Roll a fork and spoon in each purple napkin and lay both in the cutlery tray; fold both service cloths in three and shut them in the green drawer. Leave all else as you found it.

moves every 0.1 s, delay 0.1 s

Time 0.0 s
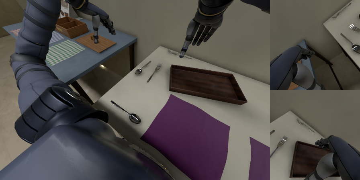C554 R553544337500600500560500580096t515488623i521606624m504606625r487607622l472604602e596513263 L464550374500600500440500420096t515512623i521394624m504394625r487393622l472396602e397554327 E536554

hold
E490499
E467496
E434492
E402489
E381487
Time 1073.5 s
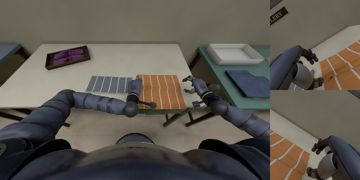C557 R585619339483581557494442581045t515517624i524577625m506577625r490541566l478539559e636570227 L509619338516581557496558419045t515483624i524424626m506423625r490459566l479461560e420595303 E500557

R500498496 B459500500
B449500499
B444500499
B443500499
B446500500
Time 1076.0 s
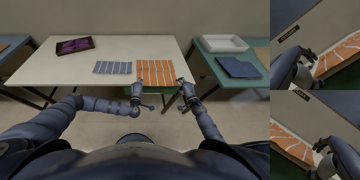C557 R581634351487561578491421561055t515512624i524582625m506582625r490541566l478539559e593619220 L511634351511561578493579439056t515489624i524418626m506418625r490459566l479461560e427601301 E500557

R496506503 L501505504503500501500
hold
hold
R500502501501500500500 L499503501
R499506504 L499507503
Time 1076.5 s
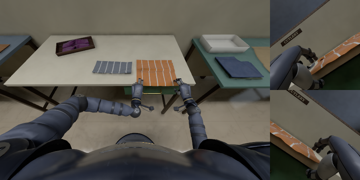C557 R580638353487556582491417556055t515512624i524582625m506582625r490541566l478539559e577625224 L512638354510556582493583445056t515489624i524418626m506418625r490459566l479461560e430602301 E500557

R499508505501500501500 L500508504501500499500
R500508503501500501500 L500507504
R500506501 L500506501
R500504501 L500505500
R500504500 L500505500
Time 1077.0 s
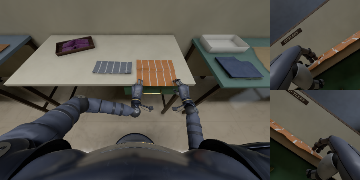C557 R579641355487555583492416554055t515512624i524582625m506582625r490541566l478539559e572627226 L512641355511555583493584445056t515489624i524418626m506418625r490459566l479461560e431603300 E500557

R500504499 L500504500
R500503498e501500498 L500502498
R500501496e504499496 L500501496
R500501495e505498494 L500500495
R500501495e505498494 L500500495
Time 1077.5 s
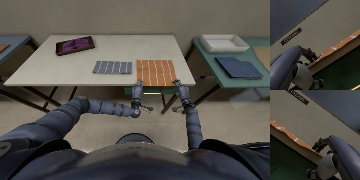C557 R580643354487555583492416554056t515512624i524583625m506584625r490541566l478539559e572627226 L512643354511555583494584446057t515489624i524417626m506417625r490459566l479461560e432604299 E500557

R500501495e503498495 L500500495
R500500496501500500500i499499500m500498499 L500500496501500500500m500502500
R500498498504500501500i499498500 L500498498505500500500
R500496500508500501500 L500496500508500499500m500501500
R499495501510500501500m500499500e481504508 L501495501510500499500
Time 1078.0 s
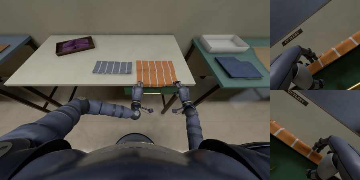C557 R580643352486552584492415552055t515512624i523582625m506582625r490541566l478539559e571627224 L512643352511552585493585448056t515489624i524417626m506418625r490459566l479461560e432605298 E500557

R499495501510500502500i501500500m500500501e488503508 L501495501510500499500
R500496503509500502500e491503510 L500497503509500499500
R500499505507500501500i500501500 L501499505507500499500m500499500
R498501506506500501500 L501501505506500499500
R498501505507500501500e495501512 L501501505507500499500
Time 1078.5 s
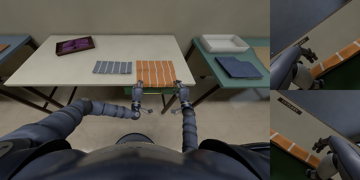C557 R579640353485537592494407536055t515512624i524582625m506582625r490541566l478539559e564629230 L512640354512537592495593463056t515489624i524417626m506418625r490459566l479461560e435606298 E500557

R499500505507500501500e498501511 L501501505507500499500
R499500505506500501500e499501510 L501500505506500499500
Re500501506 L500500503504500500500
R499500501501500500500
hold
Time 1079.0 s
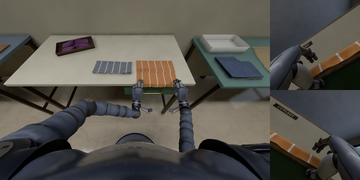C557 R579640356485526595496404526055t515512624i523582625m506582626r490541566l478539559e562629235 L513640357512526596497597474057t515489624i524417626m506417625r490459566l479461560e439608297 E500557

hold
hold
R500500501 L500500501
R500499501e506499499 L500499502
R500499502e508499499 L500498502
R500499502t500501500e507499499 Lt500498500i500502500m500502500
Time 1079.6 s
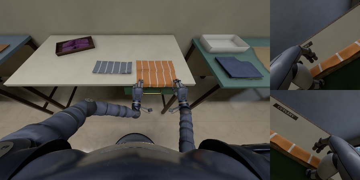C557 R578640356485526595496403526055t515512624i523582625m506582626r490541566l478539559e563629235 L513640357512526596497597474057t515489624i524417626m506417625r490459566l479461560e440607297 E500557

R500497501t500505500i500498500m500497499e506500498 L500498501t500494500m500503500l500500499
R500496499t500504500i500497500m500496500e506499496 L500496500t500497500i500503500m500503500l501500500
R500496497t500506500i500497500m500497500e506499494 L500495497t500495500i500503500m500503500
R500495495t501513499i500494500m500494499r500500497l501500498e506499493 L500495495t501487499i499507499m500506499r500500498l500500498
R501495493t501514499i500494500e506498491 L500496494t501483498i499508499m500507498r500500497l500500497
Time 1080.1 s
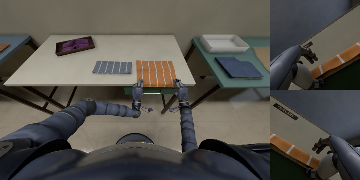C557 R578639356485526595496404526049t515515624i523580625m506579625r490541566l478539559e566629233 L513638357512526596497597474051t515487624i524421626m506421625r490459566l479461560e439607297 E500557

R500496493t501510499i500494499m500495499r500500497l501500497e506498491 L499496493i500507499m500507499r500500497
R500496493t500508499i500494499m500495500r500500497e505498492 L499495493t501488498i500506499m500506499r500500497l501500497
R500496494t499494501i500498500m500499501r500500503l500500503e505498492 L499496494t499506502i501500501m500500502r500500503l500500503
R500496495r500499503l500500503e504499493 L500496495t499509502r500499503l500500502
R500495497l500500502 L501496497m500498501r500499503
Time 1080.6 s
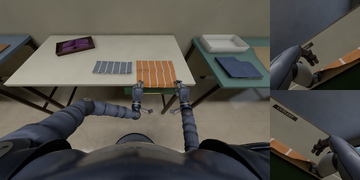C557 R579636353485526595496404526028t516528623i523571625m506571624r490540562l479539557e570628228 L513636353512526596497597474025t516470623i523430625m506430624r490460562l479461557e437607297 E500557

Rr500500501l500500501 L501496499r500500502l500500501
R500498499 Lr500501501
hold
hold
hold
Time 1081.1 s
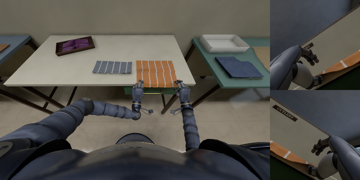C557 R579635352485526595496403526036t515521624i523572625m506572625r490540566l479539560e570627227 L513635352512526596497597474036t515479624i524428626m506428625r490460566l479461559e436606298 E500557

hold
R500500502t500501500i500501500 L500500501t500499500i500501500m500501500
R500500504t500505500i500498500m500498500l500500499 L500500503
R500500504t500501500i500501500m500501500l501500500 L500500504
R500500503t500505499i500498500m500497499 L500499503t500497500i500503500m500503500
R500499502t500501500i500497500m500497500 Lt500494499i499504499m500503499r500500499
R500498501t501506499i500497500m500497500l500500499 L499499500t500497500i500504500m500503500r499500500
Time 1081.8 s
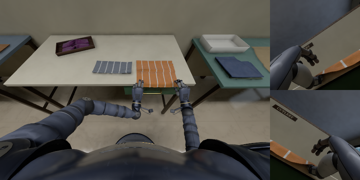C557 R579635353485526595496403526032t515524624i523572625m506572625r490540566l479539559e570628228 L513635354512526596496597474033t515477624i524429626m506429625r490460566l479461559e437606298 E500557

R500499500t500501501l499500500 Lt500496499i500503499r499500500
R500501499t500502500i500499500m500499500 Lt501489498i500506499m500505499r500499498l500500498
R500502499t501510498i500494499m500494499r500500498l500500499 L500502499t500499500i500501500m500502500r501500500l501500500
R500502499t500504500i500496500m500496500r500500501l501500500 L500503499t500495499i500503500m500503499r500500499l501500499
R500502499i500497501m500496501r500500501 L500503499t499502502i500501501m500502501r500500501l500500501
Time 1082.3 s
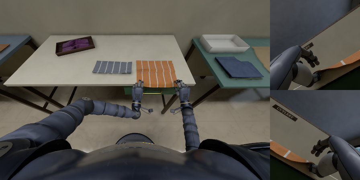C557 R579635353485526595496403526022t516530624i523567625m506567625r490540565l478539559e570628228 L513635354512526596497597474017t516468623i524436625m506435624r490460565l479461558e436606298 E500557

R500503499t499500501i500497501m500497501 L500502499t500499501i500503501m500504501r500500501l500500501
R500503499t499502500i500495500m500496500 L500502499t500499501i500504500
R500503499t500503500i500494500m500495500 L500503499t500495500i500506500m500505500
R500502499t500504500i500494500m500495500 L500503499m500506500
R500502499i500494500m500495500 L500502499t500495500i500505500m500506500
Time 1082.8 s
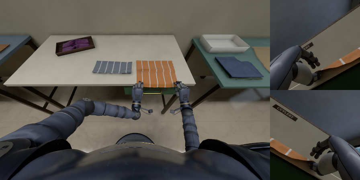C557 R579636353485526595496403526011t515534624i523560626m506560625r490540566l479539559e570628228 L513636353512526596497597474012t515467624i524441626m506439626r490460566l479461560e437607297 E500557

R500502499t500504500i500494500m500495500 L500502500t500496500i500506500m500506500
R500502500t500504500i500494500m500495500 L500502500t500496500i500506500m500506500
Rt500504500i500494499m500495500 L500502499t500495500i500506499m500506500
Rt500504500i500493498m500494499 Lt500494500i500507498m500506499
Rt500505500m500494500 Lt500492499m500507498
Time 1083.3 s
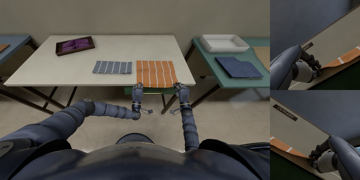C557 R579637353485526595496403526000t515538625i524551626m506553626r490540566l479539559e570628229 L513637353512526596497597474000t515463625i524448626m507447627r490460566l479461560e437607297 E500557

Rt500507500m500495500 Lt501486495i498507498m499508496r500500499l500500499
Rt501513496i497494498m499494497r500500499 Lt502475490i495511496m498514493r500500497l500500497
Rt502525490i496489496m498488493r500500497l500500498 Lt503467484i494515493m497517489l501500497
R500501501t504533484i494484493m498483490 Lm498516491r500500497
Rr500500497l501500497 Li496516493r500500497l501499498
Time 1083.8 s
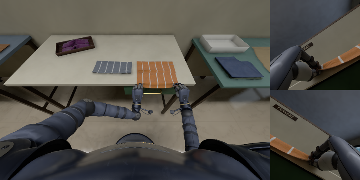C557 R579637353485526595496403526000t514540626i524549625m504550626r490540565l479539559e570628229 L513638353512526596496597474000t515460625i523450626m507450626r490460564l479461557e437608297 E500557

Rr500500497 Ll500500498
Rr500500497l501501498 Lr500500497l500500498
Rm499486491r500500497l500500498 Lt504470486r500500497l500500498
Rr500500497l500500498 Ll500499498
Rl500500498 Lr500499498l500499498
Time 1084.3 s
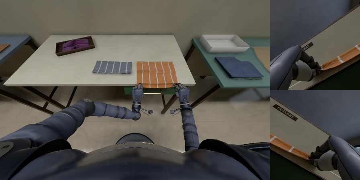C557 R579638353485526595496403526000t515541625i525548625m506548626r490540560l479540555e570628229 L513638353512526596497597474000t514459625i522451625m506451626r490460559l479460554e437608297 E500557

Rr500501498l500501498 Ll500499498
R500497502497500500500r500501498l500501498 L499497502497500500500r500499498
R500491504492500499500 L499491505491500501500r499499499l500499499
R499487506488500498500r500501499l500501499 L500487507488500501500r499499499
R499486508487500498500 L500485509488500501500r499499499
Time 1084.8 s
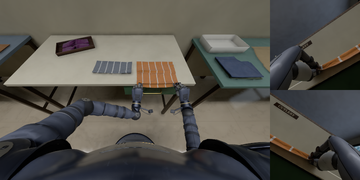C557 R579636353485532594495405531000t515541625i525548625m506548626r490541557l479541552e572627227 L513636354512532594496595468000t515459625i522451625m506451626r490459557l478459551e435606298 E500557

R500486508487500498500r499501499l500501499 L500486507487500502500r500498499
R500487507488500498500r499501499 L500486507487500502500
R499486506488500498500r500502499 L500487507487500502500
R499486507487500498500 L500487507487500502500
R500490505490500498500r500501500 L500490505490500501500
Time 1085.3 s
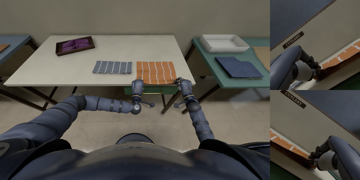C557 R579629357487554583492416553000t515542625i525548625m506548626r490542556l478542551e593620226 L513629357511555583493584446000t515459625i522451625m506451626r490457556l478458551e428600302 E500557

L500495502e498493505
R500499500499500500500 Le500496503
hold
L500500500
hold
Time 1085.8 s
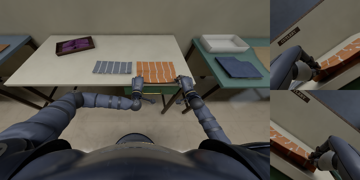C557 R579627358488562578491421561000t515542625i525548625m506548626r490543556l478542551e604614228 L513627358510562578492579439000t515459625i522451625m506451626r490457556l478458551e427598304 E500557

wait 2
R499490506493500499500 L500490506493500501500
R499480512486499498500 L500481512486500502500
R500479514484499497500 L500479514484500502500
R500483514483500497500 L500481514483500502500
R500483514483500497500 L500482515483500502500e500479514
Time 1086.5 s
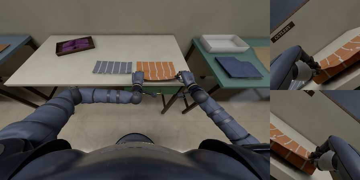C557 R578621362489574567488432573000t515542625i525548625m506548626r490543556l478542551e621599240 L513621362508574567491567427000t515458625i522451625m506451626r490457556l478458551e425593307 E500557

R500484514484500497500 L500484516484500502500e502478514
R501487515485501497500 L500486516485500502500e504480512
R501488517485500498500 L500488517485500502500
R499489518486499498500 L500489517486500502500
R499489518488500498500 L500491518488500501500
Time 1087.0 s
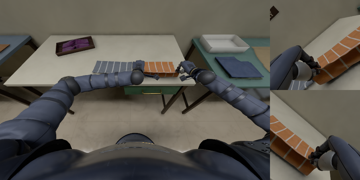C557 R579614369494591541486458590000t515542625i525548625m506549626r490543556l478542551e631579261 L513613370505591542489542410000t515458624i522450625m506451626r490457556l478458551e427582314 E500557

R499491519489500499500 L500492520488500501500
R499492520488500499500 L500493520488500501500
R499494521488500498500 L500494521489500501500
R499495519490500498500 L500496521490500501500
R499497511494500499500 L500498512493500501500
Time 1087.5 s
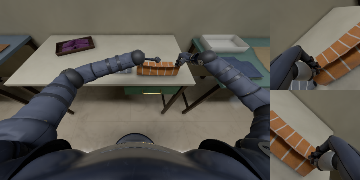C557 R579610379497598519485480597000t515543624i525548625m506549626r490543556l478542551e625577277 L513609381503598520488520403000t515458624i522450626m506451626r490457556l478458551e433575318 E500557

hold
R500499500
L499499499
hold
hold
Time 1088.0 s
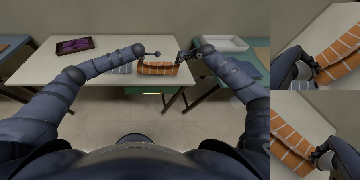C557 R579609382497599514485486598000t515543624i525548625m506549626r490543556l478542551e622577282 L513609383502599513488514402000t515458624i522450626m506451626r490457556l478458551e435573319 E500557

R500501500 L500501501
hold
R500500500 L500500500
hold
hold
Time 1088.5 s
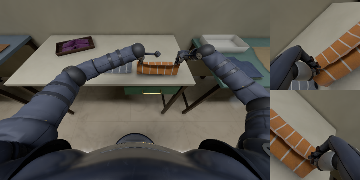C557 R579610382497599514485486598000t515543624i525548625m506549626r490543556l478542551e622577282 L513609384502599514488514402000t515458624i522450626m506451626r490457556l478458551e435573319 E500557

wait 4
L499500499
R500500498 L499500498e498497501 B501500500
R500500496 L500500497 B503500500
R500500496 L500500496 B505500500
R500500495 L500500495 B506500500
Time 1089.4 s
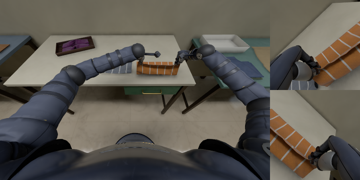C557 R579609382497599514485486598000t515543624i525548625m506549626r490543556l478542551e623577281 L513609383502599514488514402000t515458624i522450626m506451626r490457556l478458551e435572319 E500557

R500500493 L500500493 B507500500
R501500491 L500500491 B508500500
R500500490 L500500490 B510500500
R500500489 L500500489 B511500500
R500500488 L499500489 B512500500
